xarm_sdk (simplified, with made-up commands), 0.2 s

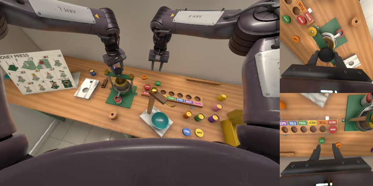R 597 -132 222, 0 0 -100, 21 98 0, 39. L 573 117 239, 0 0 -100, -59 81 0, 51. Base. Camera 129 -3 656, 54 -2 -84, -4 -100 0
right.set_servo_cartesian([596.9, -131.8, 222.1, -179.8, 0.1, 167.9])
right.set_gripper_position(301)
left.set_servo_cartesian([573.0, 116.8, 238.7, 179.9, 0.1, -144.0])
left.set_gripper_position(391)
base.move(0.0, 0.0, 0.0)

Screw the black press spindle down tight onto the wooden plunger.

right.set_servo_cartesian([596.8, -132.1, 222.3, -179.8, 0.1, 167.9])
left.set_servo_cartesian([572.7, 117.5, 239.0, 179.9, 0.0, -143.9])
left.set_gripper_position(507)
